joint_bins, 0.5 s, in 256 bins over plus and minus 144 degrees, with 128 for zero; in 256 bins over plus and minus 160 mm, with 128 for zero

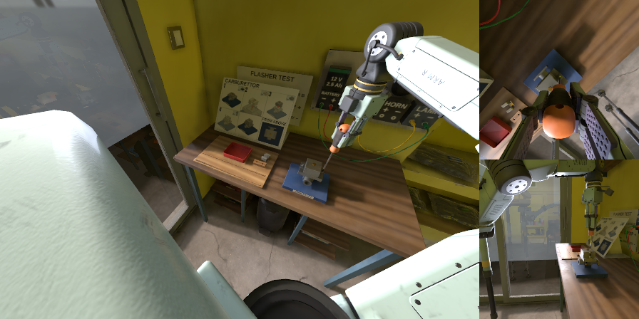R joints 35 117 -79 84 -65 102 84, 741 106 1051, 2 -1 -100, -50 -86 0, 31. Torso joints 618. Base. Camera 216 56 1352, 52 50 -69, 69 -73 0

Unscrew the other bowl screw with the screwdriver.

128 126 129 129 126 129 162 46 128 128 128 128
